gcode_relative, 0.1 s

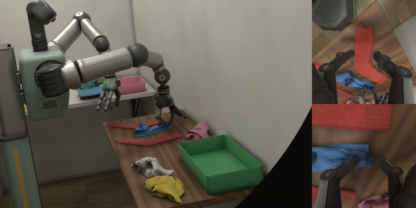R 585 31 20, 0 0 -100, 95 30 0, 15, tips 0 -18 144, 23 102 130, 0 14 146, -23 100 131. L 366 190 108, 0 -1 -100, 72 69 0, 36, tips 0 28 145, 23 -102 129, 0 -26 147, -23 -103 129. Base. Camera -3 -1859 686, 27 92 -27, 95 -30 -9

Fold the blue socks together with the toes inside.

T1 G91 G1 X0.0 Y0.0 Z0.0 A0.0 B0.0 C0.0 S3.5
T1 M100 (thumb) 0.0 4.3 -1.9
T1 M100 (index) 0.0 -4.4 4.3
T1 M100 (middle) 0.0 -5.6 -2.7
T1 M100 (ring) 0.0 -3.1 3.8
T2 G91 G1 X0.0 Y0.0 Z0.0 A0.0 B0.0 C0.0 S35.8
